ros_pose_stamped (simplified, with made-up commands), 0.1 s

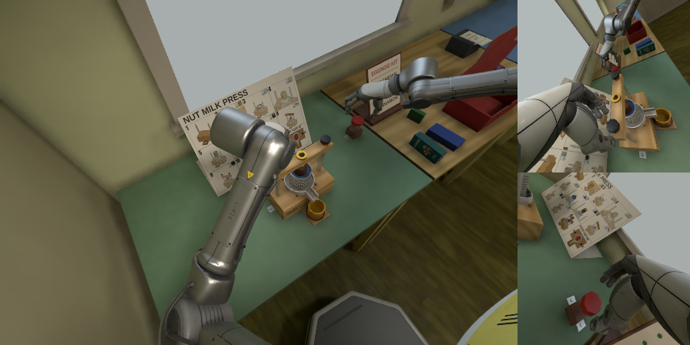R 715 -311 114, 14 -1 -99, 77 62 10, 70, tips 11 6 134, 26 93 136, 7 92 136, -11 43 71. L 586 120 262, 1 0 -100, -53 85 -1, 44, tips 14 -21 134, 26 -81 135, 7 -81 136, -11 -44 71. Base. Camera 238 307 789, 53 -20 -83, -46 -89 -7
right_pose: {position: {x: 0.7150, y: -0.3108, z: 0.1142}, orientation: {x: 0.432, y: 0.899, z: 0.025, w: 0.067}}
right_gripper: {position: 0.0702}
right_thumb: {thumb_x: 0.0112, thumb_y: 0.0060, thumb_z: 0.1344}
right_index: {index_x: 0.0259, index_y: 0.0928, index_z: 0.1356}
right_middle: {middle_x: 0.0066, middle_y: 0.0920, middle_z: 0.1358}
right_ring: {ring_x: -0.0106, ring_y: 0.0432, ring_z: 0.0713}
left_pose: {position: {x: 0.5858, y: 0.1200, z: 0.2616}, orientation: {x: -0.276, y: 0.961, z: -0.003, w: 0.007}}
left_gripper: {position: 0.0442}
left_thumb: {thumb_x: 0.0136, thumb_y: -0.0207, thumb_z: 0.1343}
left_index: {index_x: 0.0255, index_y: -0.0810, index_z: 0.1354}
left_middle: {middle_x: 0.0065, middle_y: -0.0814, middle_z: 0.1355}
left_ring: {ring_x: -0.0106, ring_y: -0.0435, ring_z: 0.0708}
base: {forward: 0.0000, left: 0.0000, turn_left: 0.000}

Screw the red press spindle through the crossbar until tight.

right_pose: {position: {x: 0.7151, y: -0.3107, z: 0.1035}, orientation: {x: 0.433, y: 0.901, z: 0.007, w: 0.017}}
right_gripper: {position: 0.0643}
right_thumb: {thumb_x: 0.0112, thumb_y: 0.0076, thumb_z: 0.1344}
right_index: {index_x: 0.0259, index_y: 0.0896, index_z: 0.1356}
right_middle: {middle_x: 0.0066, middle_y: 0.0870, middle_z: 0.1358}
left_pose: {position: {x: 0.5727, y: 0.1494, z: 0.2737}, orientation: {x: -0.351, y: 0.936, z: -0.011, w: 0.031}}
left_gripper: {position: 0.0444}
left_thumb: {thumb_x: 0.0134, thumb_y: -0.0209, thumb_z: 0.1343}
left_index: {index_x: 0.0256, index_y: -0.0811, index_z: 0.1358}
left_middle: {middle_x: 0.0066, middle_y: -0.0808, middle_z: 0.1355}
left_ring: {ring_x: -0.0106, ring_y: -0.0435, ring_z: 0.0711}
base: {forward: -0.0001, left: 0.0001, turn_left: 0.000}
